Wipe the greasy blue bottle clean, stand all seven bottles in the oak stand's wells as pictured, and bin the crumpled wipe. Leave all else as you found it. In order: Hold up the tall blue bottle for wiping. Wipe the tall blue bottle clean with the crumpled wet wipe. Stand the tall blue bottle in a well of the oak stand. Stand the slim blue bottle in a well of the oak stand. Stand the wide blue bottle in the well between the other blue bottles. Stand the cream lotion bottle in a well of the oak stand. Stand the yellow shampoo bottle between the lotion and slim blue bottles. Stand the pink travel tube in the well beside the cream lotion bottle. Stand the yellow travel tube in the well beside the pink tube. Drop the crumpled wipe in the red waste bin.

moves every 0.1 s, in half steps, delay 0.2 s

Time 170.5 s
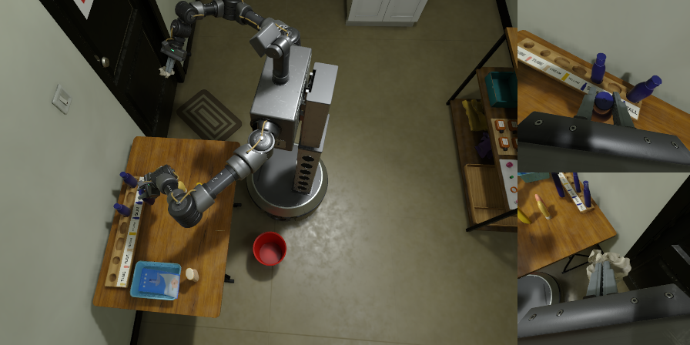C569 R363832518456571445411476540002e444798586 L333865371423561481476500597028e411791332

L465506528
L483504514
L491502505
L497500501
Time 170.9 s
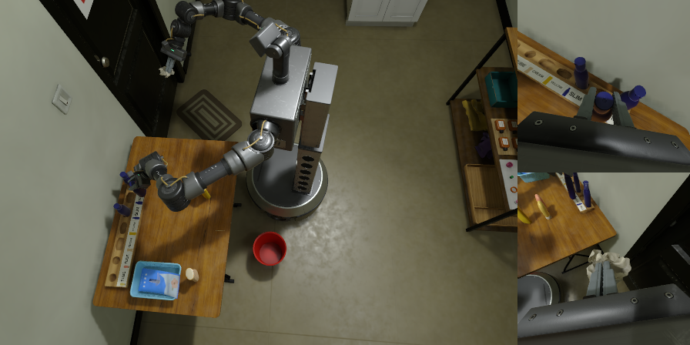C569 R363832519456571445411476540002e444798586 L321866381424562478472500596028e401792345

hold
hold
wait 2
L483500494
L463500489
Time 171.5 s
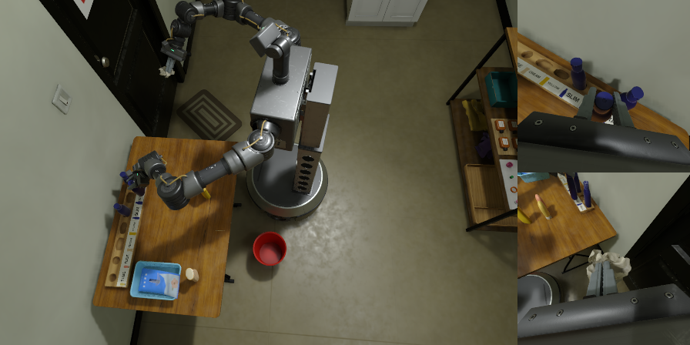C569 R363832518456571445411476540002e444798586 L320866381424561478472500596028e400793347

L441502484e489498519
L432504480
L434506481
L448512485
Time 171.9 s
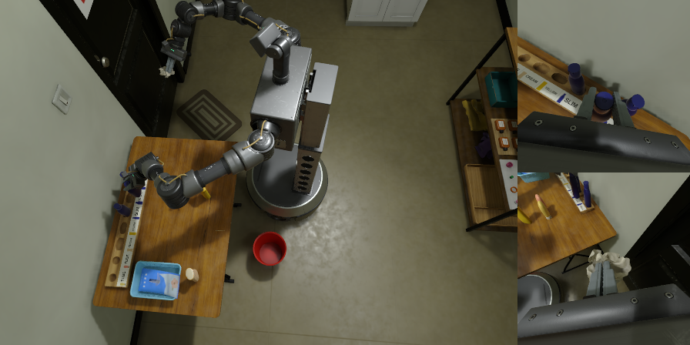C569 R363832518456571445411476540002e444798586 L314866379425562478472500596028e399793348

L468522492
L486532496
L496536498
L500534500
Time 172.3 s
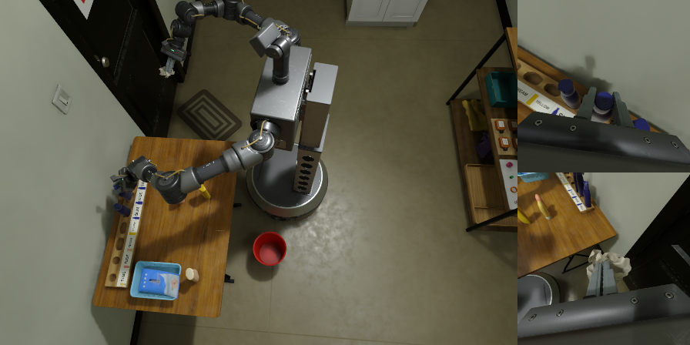C569 R363832518456571445411476540002e444798586 L303869376424562478472500596028e397795353

L502528501
L502524501
hold
L500504500
